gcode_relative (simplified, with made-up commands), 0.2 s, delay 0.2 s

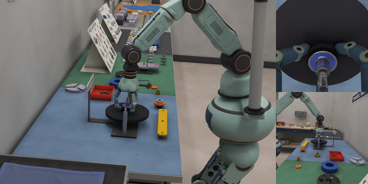R 473 189 937, 1 1 -100, 49 87 1, 51, tips 0 -32 146, 29 17 146, -29 17 146. Base. Camera 353 1841 1648, 4 -93 -36, -100 -7 6

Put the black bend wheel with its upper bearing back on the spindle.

G91 G1 X-0.8 Y0.1 Z1.2 A0.0 B0.0 C0.0 S45.6
M100 (thumb) 0.0 -25.4 10.3
M100 (index) 34.0 17.4 18.0
M100 (middle) -34.0 17.2 17.9
